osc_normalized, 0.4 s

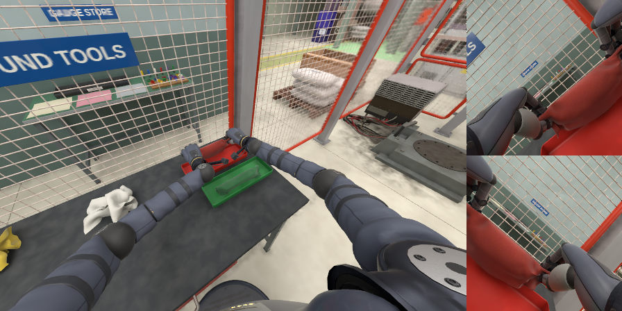R 773 -158 937, 60 22 -77, 69 35 64, 0, tips 15 40 125, 23 53 126, 3 50 125, -12 47 122, -27 49 109. L 706 30 937, 60 21 -77, -76 -15 -63, 0, tips 16 -37 124, 22 -51 126, 6 -50 126, -13 -47 121, -28 -49 109. Base. Head -15 45. Camera 130 -21 1478, 68 -18 -71, -26 -97 0

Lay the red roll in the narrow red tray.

[0.012, 0.003, -0.073, -0.014, 0.030, 0.001, 1.00, 0.000, 0.000, 0.000, 0.000, 0.000, 0.000, 0.000, 0.000, 0.000, 0.000, 0.000, 0.000, 0.000, 0.000, 0.000, 0.010, 0.007, -0.071, -0.014, 0.029, 0.001, 1.00, 0.000, 0.000, 0.000, 0.000, 0.000, 0.000, 0.000, 0.000, 0.000, 0.000, 0.000, 0.000, 0.000, 0.000, 0.000, 0.000, 0.000, 0.000, 0.000, 0.000]
